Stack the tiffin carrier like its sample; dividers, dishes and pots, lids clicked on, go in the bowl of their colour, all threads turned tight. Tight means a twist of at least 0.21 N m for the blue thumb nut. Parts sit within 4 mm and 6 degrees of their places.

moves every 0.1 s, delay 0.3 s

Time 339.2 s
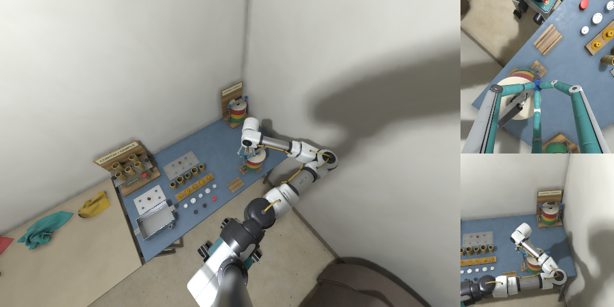C559 R525722379500600500411500545012t500488699i511506699m489506700e604657333 E454559

R500499498500430500500e502502499
R500498498500430500500
R499498498500430500500
R499499499500430500500e502501499
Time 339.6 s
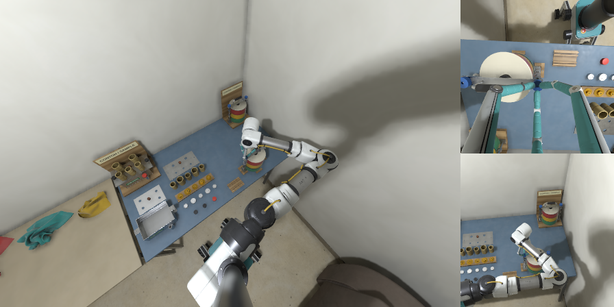C559 R525722379500600500406500465012t500488699i511506699m489506700e604657333 E454559

R499499499500430500500
R500499499500430500500
R500498498500430500500
R500499498500430501500
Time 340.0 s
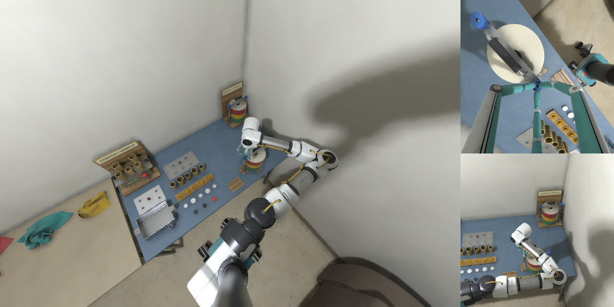C559 R525722379500600500463500407012t500488699i511506699m489506700e604657333 E454559

R500498498500430501500
R500499499500430500500
R500499499501434500500
R499503499501453500500
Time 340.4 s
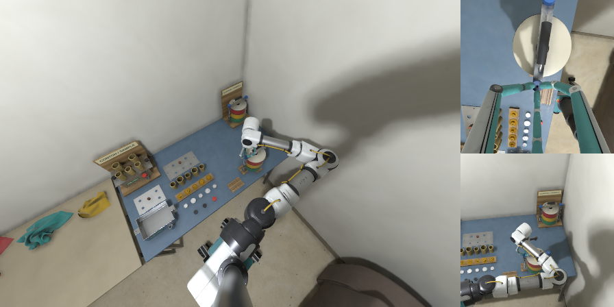C559 R525722379500600499543499410012t500488699i511506699m489506700e604656333 E454559

R500507498500479500500
R500507498500515500500
R500504499500544500500
R500504499500562500500i500501501
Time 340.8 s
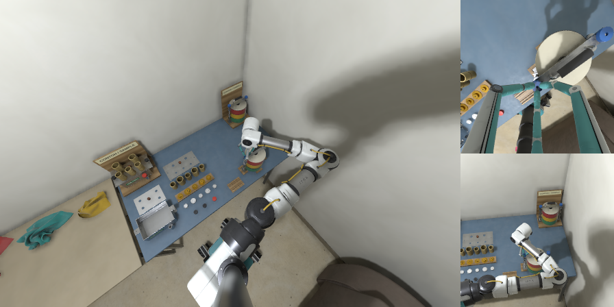C559 R525723379500600500587500450012t500488699i511506699m489506699e604655333 E454559

R500504499500569500500
R500504499500571500500
R500504499500571500500i499502501m498500501
R500504499500571500500
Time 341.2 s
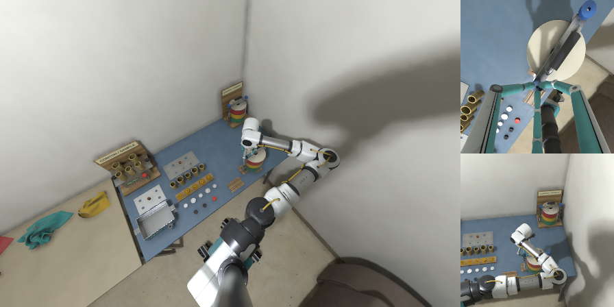C559 R525723380500600500545500411011t500488699i511505699m490506699e604654333 E454559

R500504499500572500500i500503501
R499504499500572500500
R499504499500572500500
R499504499500571500500i500503502m498500502
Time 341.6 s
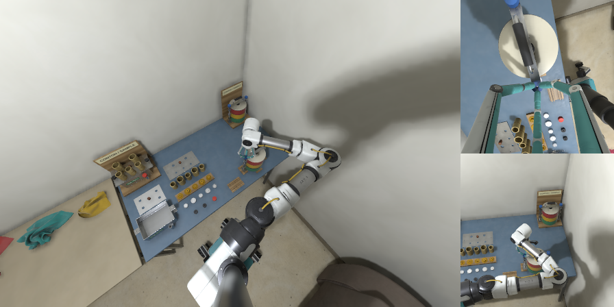C559 R525723380500600500465500406012t500487699i511505699m490507699e604653333 E454559

R500503499500571500500
R500504499500571500500i499504502m497500502
R499504499499572500500m497499501e501516501
R499504499499572500500
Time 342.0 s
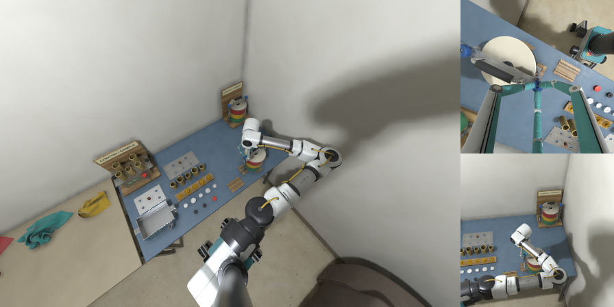C559 R525723380500600501407500463012t500487699i511505699m490507699e604651333 E454559

R499504500500572500500m497499501
R500504500500573500500
R500504500500572500500
R500504500500572500500i501505501
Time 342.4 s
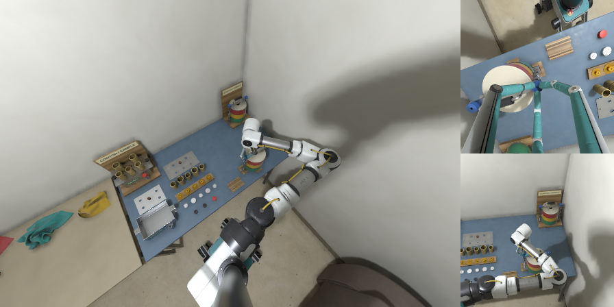C559 R525723380500600500410499543011t500487699i510505699m490506699e604655333 E454559

R500504500499571500500
R500504500499571500500i501505502
R500503499499571500500i501505502m496500502
R500503499499572499500i501505502
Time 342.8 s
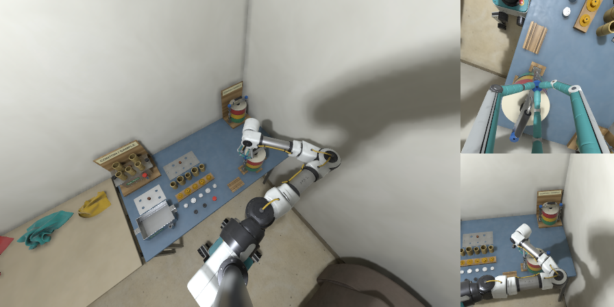C559 R525723380500600501471499596011t500487699i510505699m490506699e605653333 E454559

R501504499499572499500
R501504499500572500500e501515501
R501504498500571500500e501519500
R500504498500572500500i503503502e502517499
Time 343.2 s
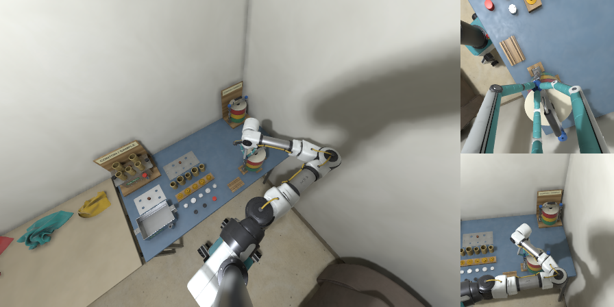C559 R525723380500600500551500586012t500487699i509508699m489505699e604652333 E454559

R500504498499570500500e501508500
R499504498499549500500i503502502m496501502e501503499
R499504498499527500500
Ri504502501
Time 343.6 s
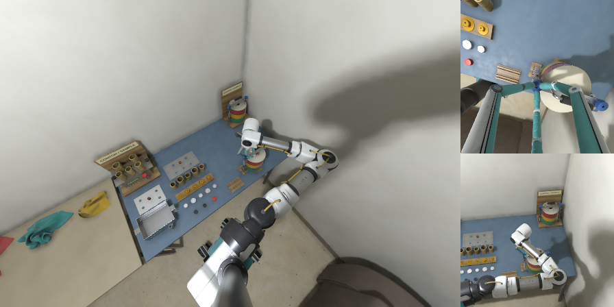C559 R525723380500600500598500522012t500487699i509507700m489506699e604657334 E454559

hold
Ri504501501
R500503498i504501502
R500499498
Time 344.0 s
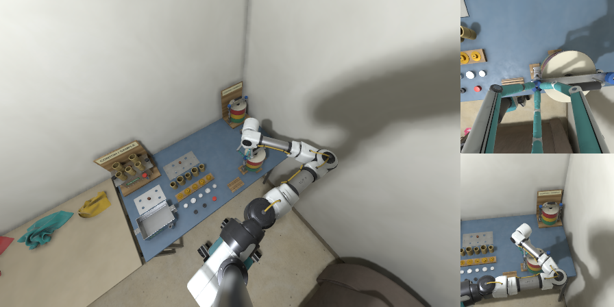C559 R525723380500600500600500499012t500487699i510508699m490507699e604657334 E454559

R500496498500497500500i504500502m494500502
R499496499500478500500
R499496499500455500500i500499499m496501500
R499497499500438500500i498499499m502500499e502500499
R499498498500432500500i497499499m504500499
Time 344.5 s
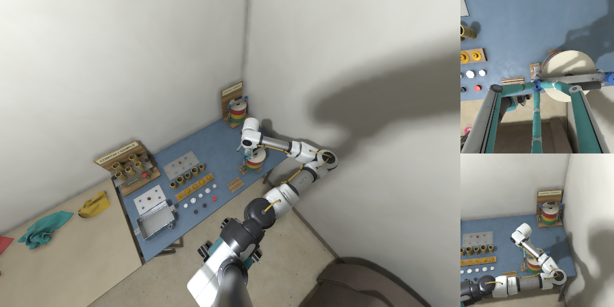C559 R525723379500600500600500506017t500487699i514508701m485506701e604657333 E454559

R500499498500430500500m504500499e502503499
R500499498500430500500
R500499499500430500500
R500498499500430500500
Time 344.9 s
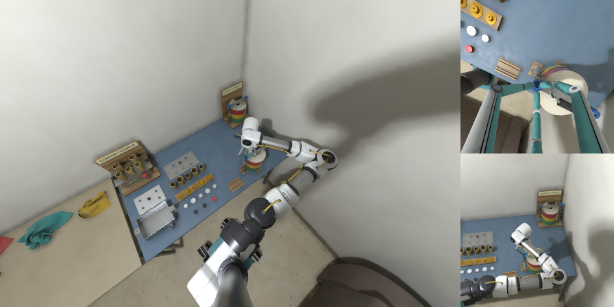C559 R525722379500600500569500573013t500487699i511506700m488507700e604657333 E454559

R500498498500430500500
R500499498500430500500
R499499498500430500500
R500499499500430500500
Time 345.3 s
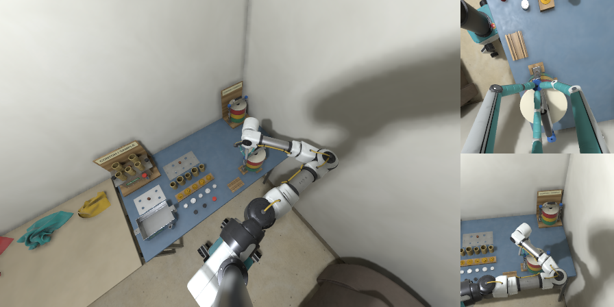C559 R525722379501600500493500600013t500487699i511506700m489507700e604656333 E454559

R500499499500430500500
R500498499500430500500
R500499498500430500500
R499499498500430500500
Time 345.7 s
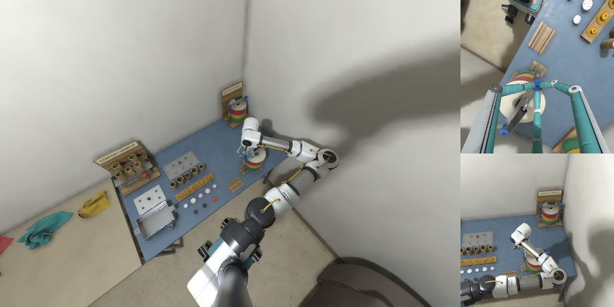C559 R525722379500600500422500562013t500487699i511506700m489507700e604655333 E454559

R499499498500430500500
R500499498500430500500
R500498499500430500500
R500498499500430500500
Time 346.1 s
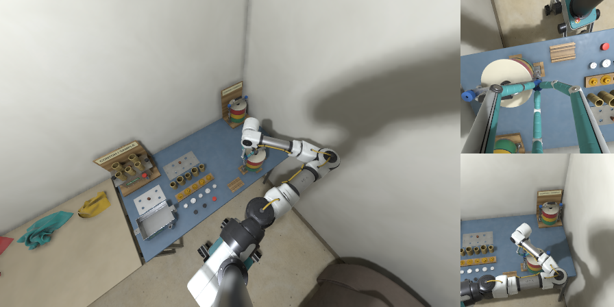C559 R525722379500600500401500485013t500487699i511506700m489507700e604654332 E454559

R500498499500430500500
R500499498500430500500
R500499498500430500500
R500499499500430500500
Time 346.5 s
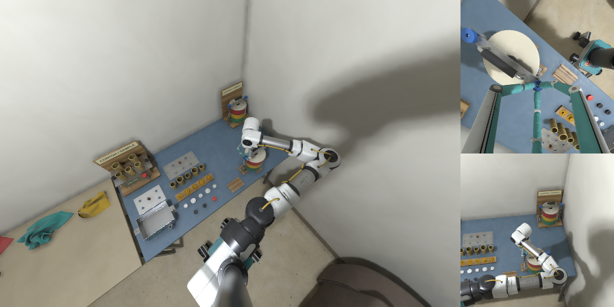C559 R525722379500600500444500417013t500487699i511506700m489507700e604653332 E454559

R499499499500430500500
R499499499500430500500
R499498498500430501500e502517500
R500499498500433501500
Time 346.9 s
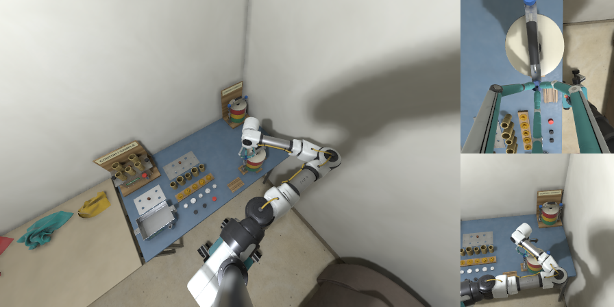C559 R525722379500600499524499403013t500487699i511506700m489507700e604652333 E454559

R500503499501451501500
R500507499501476500500
R500506498500514500500
R499504498500544500500
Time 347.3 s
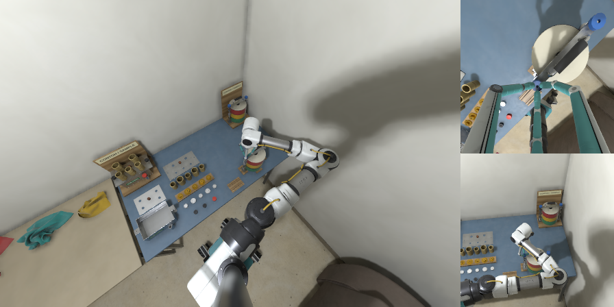C559 R525722379500600499584500446013t500487699i511506700m489507700e604656333 E454559

R499504498499562500500
R499504498500569500500
R499504498500571500500m499499501
R499504499500572500500i499502501
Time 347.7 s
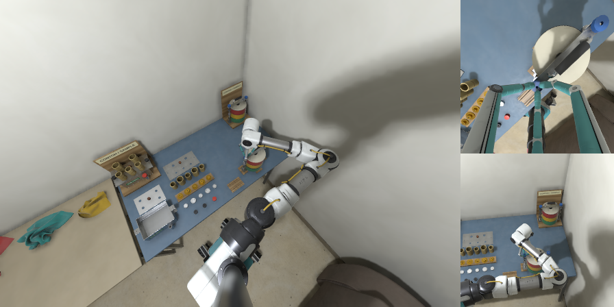C559 R525723380500600500562500422012t500487699i511505699m490507699e604655333 E454559

R499504499500572500500m498498501
R499504499500572501500
R499504499500571501500i499503501
R499504500500571501500
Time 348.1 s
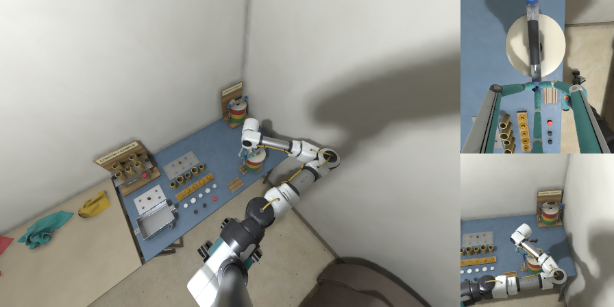C559 R525723380500600500485500401012t500487699i511505699m490507699e604654333 E454559

R499504500499571500500
R499504500499572500500m497498501
R499504500500572500500i499504501e501516501
R500504500500572500500i498504502
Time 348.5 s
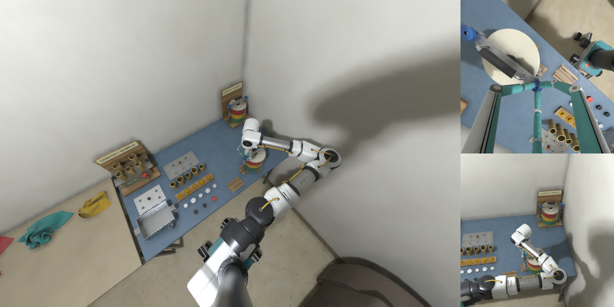C559 R525723380499600500417500444012t500487699i511505699m490507699e604652333 E454559

R500503500500572500500m497499502
R500503500500573499500m497499502
R500504500499572499500
R500504500499572499500i499504501m496499501
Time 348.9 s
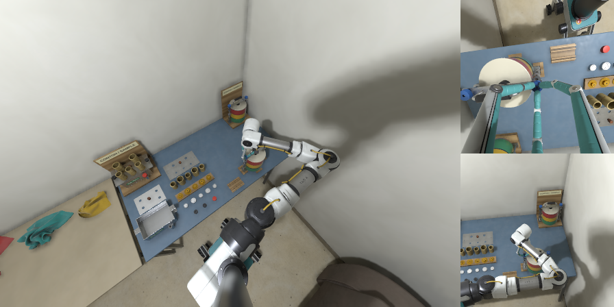C559 R525723380499600501403499523012t500487699i511505699m490506699e604656333 E454559

R501504499500572500500i499505501
R501504499500571500500m496500501
R501504499500571500500i501503501m496501501
R501504499499571500500
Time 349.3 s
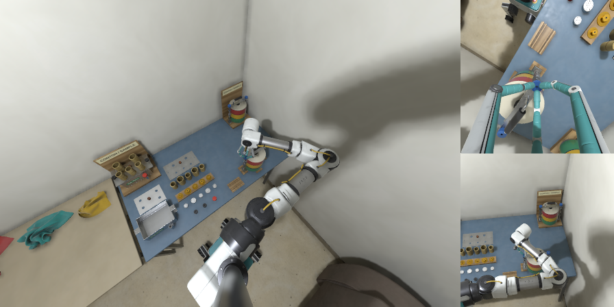C559 R525723380500600500452500587011t500487699i509507699m490505699e604655334 E454559

R501504499499572500500
R501504498499572500500i503501501
R500503498499572499500m496501502
R500503498499571499500
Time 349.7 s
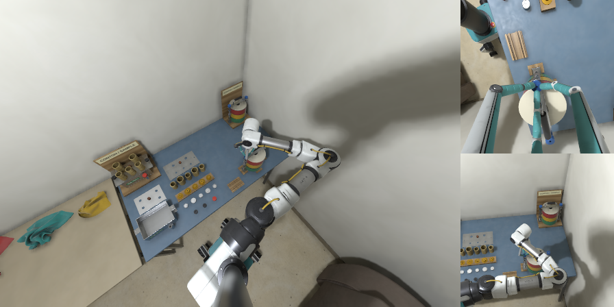C559 R525723380500600500531500595011t500488699i509508699m490505699e604653333 E454559

R500503498499571499500i503501502
R500503498500567500500t500500501i504500502m495501502
R500503498500549500500
hold
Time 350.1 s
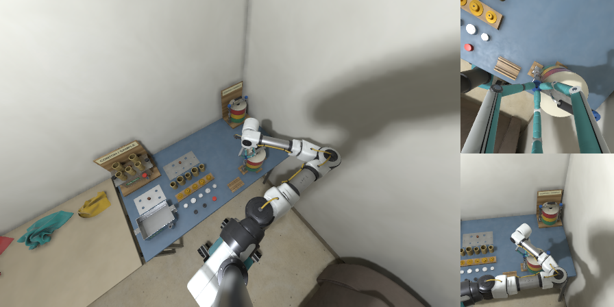C559 R525723380500600500591500541011t500488699i509507699m490506699e604652333 E454559

Ri504500501
Ri504500501
Ri505500501
Rt500499500
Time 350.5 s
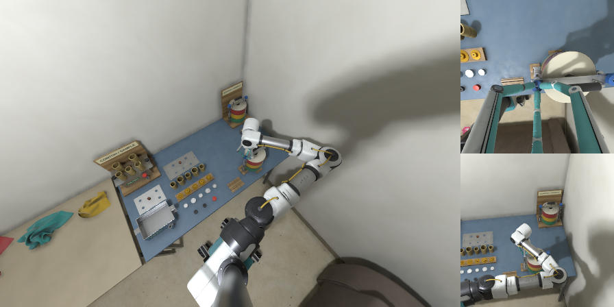C559 R525723380500600500600500501011t500488700i510507700m489506700e604651333 E454559

R499500499
R499496499500497500500
R499496499500478500500
R500496498500456500500i499500500
R500497498500439500500i497499499m502500499
R500498498500432500500m503500499e501502499
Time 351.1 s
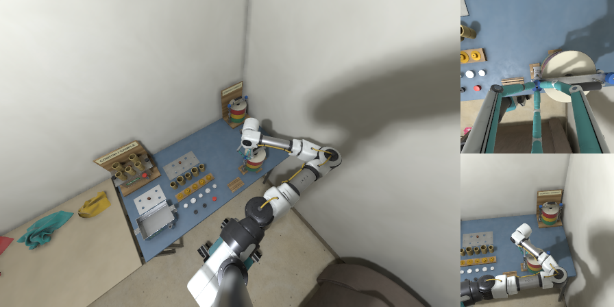C559 R525723380500600500600500503016t500487700i514507700m487506701e604651333 E454559

R499499498500431500500m503500499
R499499498500430500500i499500500
R500499498500430500500
R500498499500430500500e502501498
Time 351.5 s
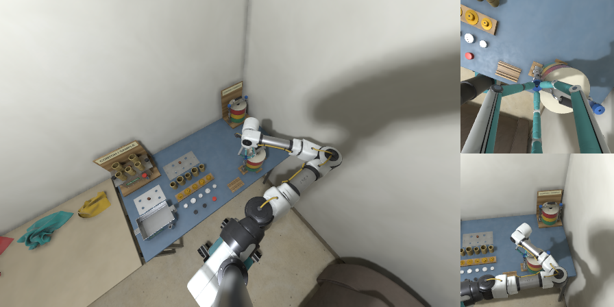C559 R525722379500600500576500566014t500487700i512506700m488507700e604651333 E454559

R500498499500430500500
R500499499500430500500
R500499498500430500500
R500499498500430500500e503502497
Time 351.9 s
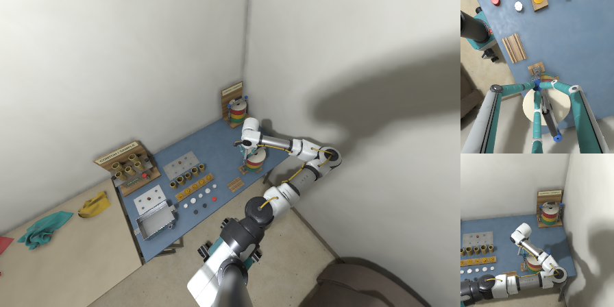C559 R525722379500600500503500600013t500487700i511506700m489507700e604651333 E454559

R500498498500430500500
R499499499500430500500
R499499499500430500500
R499499499500430500500e501501499
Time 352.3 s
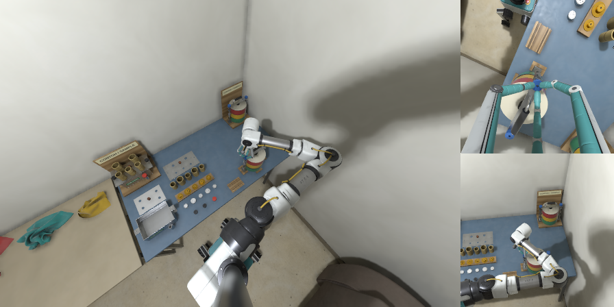C559 R525722379500600500429500570013t500487700i511506700m489507700e604651332 E454559

R500499498500430500500
R500499498500430500500
R500499498500430500500e502502498
R500498499500431500500
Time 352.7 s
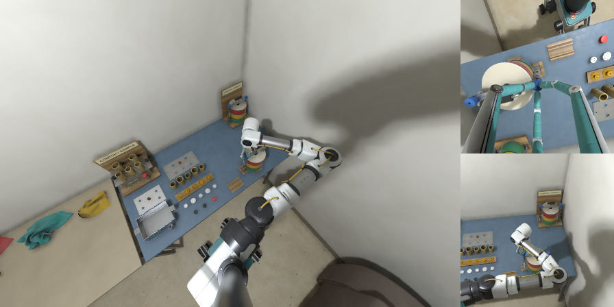C559 R525722379500600500400500495013t500487700i511506700m489507700e604652332 E454559

R500498499500431500500
R500498499501430500500
R499499498501430500500e502502498
R500499498500430500500
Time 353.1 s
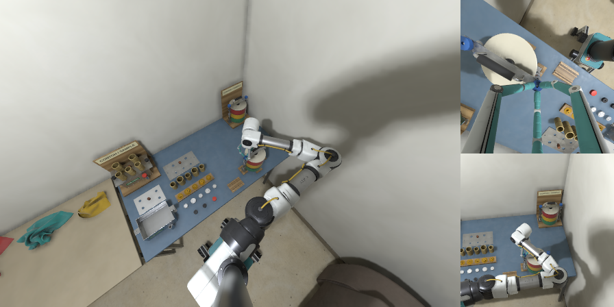C559 R525722379500600500436500423013t500487700i511506700m489507700e604652332 E454559

R500499498500430500500
R500499499500430500500
R499499499500430500500e501501499
R500499498500434500500
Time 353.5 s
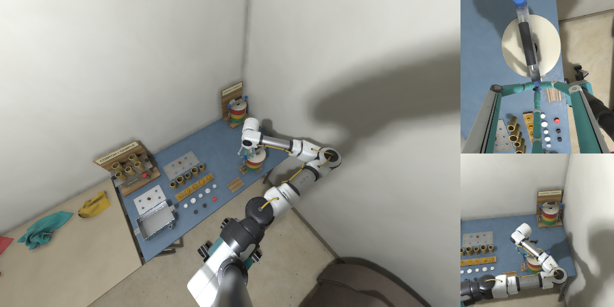C559 R525722379500600500513500401013t500487700i511506700m489507700e604652333 E454559

R499503498500453500500
R500507499500479500500
R500507499500515500500
R500505499500544500500e502501498
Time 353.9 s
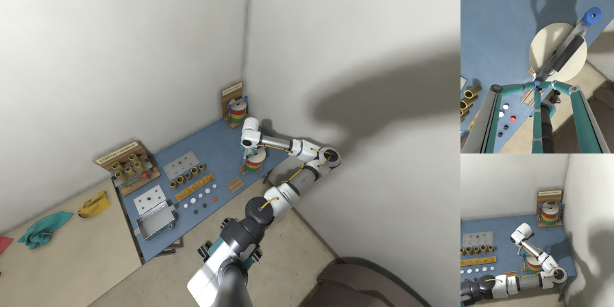C559 R525722379500600500580500440013t500487700i511506700m489507700e604652333 E454559

R500505499500562500500m501499500e503501497
R500505499500569500500e503501497
R500504499500571500500i499502501e503500497
R499504499500572500500e502501498
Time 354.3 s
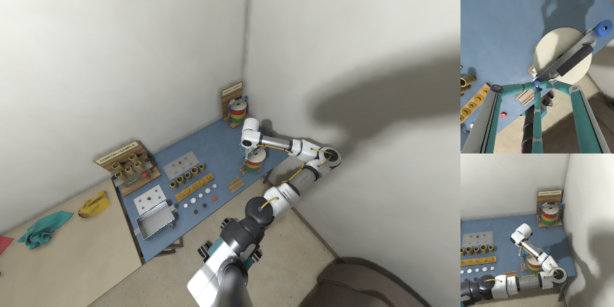C559 R525723380500600500569500427013t500487700i511505699m489507699e604652333 E454559

R499504499500572500500m500498501
R499504499500571500500i499503501
R500504499500571500500
R500504499500571500500
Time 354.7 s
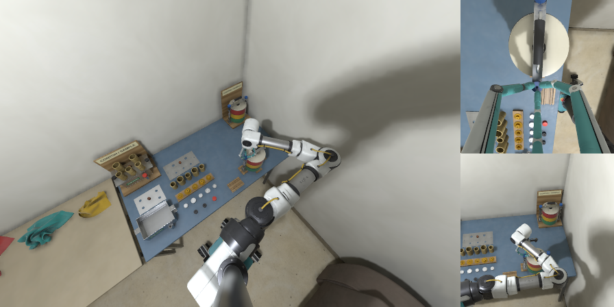C559 R525724380500600500494500400012t500487700i511505699m489507699e604653333 E454559

R500504500500572500500i499504501e502501498
R500504500500572500500e501502499
R500504499499572500500e501502499
R500504499499572500500i499504502m498496502
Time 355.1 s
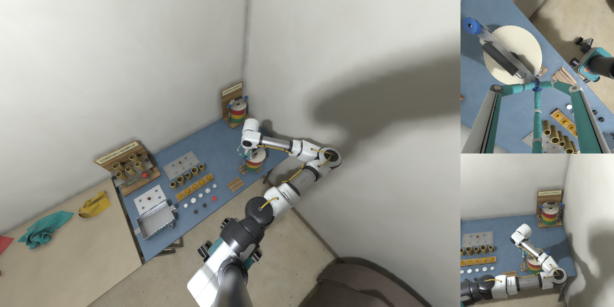C559 R525724380500600501423500437012t500487700i511505699m490507699e604652333 E454559

R500504499499572500500
R500504499500572500500t500501500
R501505499500571499500t500502499i501505501m495492501e499501501
R501505499499571499500m493493501e501503500
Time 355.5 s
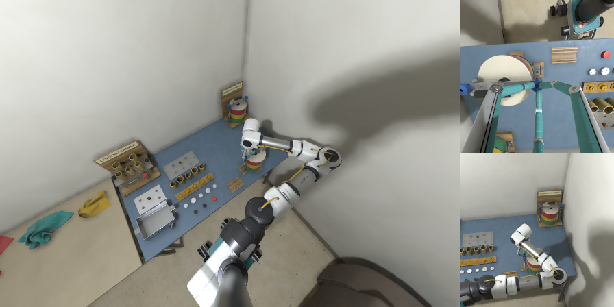C559 R525723380499600500401499514012t500486700i510505699m492510699e605652333 E454559

R501504500499571500500i502506502m493495501
R501504499499572500500m491494502
R501504499500572500500i503507502
R501504500500568499500m492498502
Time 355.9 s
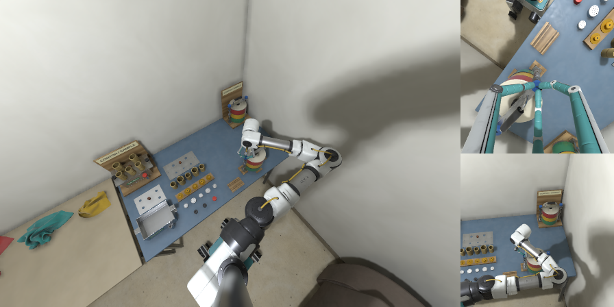C559 R525724380500600501443499582009t500486700i509505699m494507699e605652333 E454559

R501504500499549499500i502508502m493499502e499501501
R501504499499527500500m492500502
Rt500501500m492501502
Ri502508502
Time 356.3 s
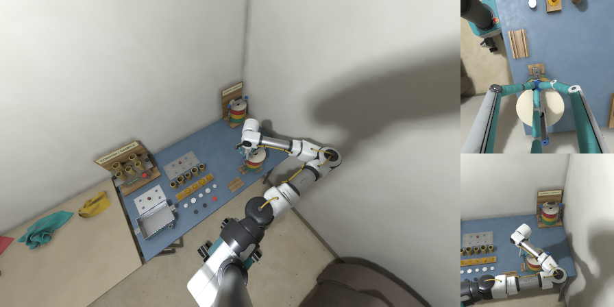C559 R525724380500600501520499598010t500487699i510505699m490503699e604651334 E454559

Rm494502502
Rt500497500i505510502m492504502
R501500499t500490501i511513502m486508502
R501497499t500487500i517516501m481512501
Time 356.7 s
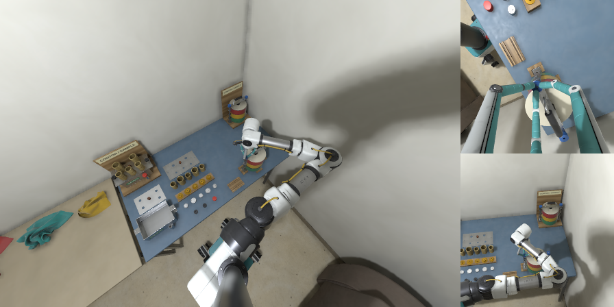C559 R525723380500600500534500594012t500488699i511505699m488503699e605651333 E454559

Rt500491500i516514501m482512501
R499499499i503498499m500503499
R499502498i497493499m507499499
R499505498m507497500
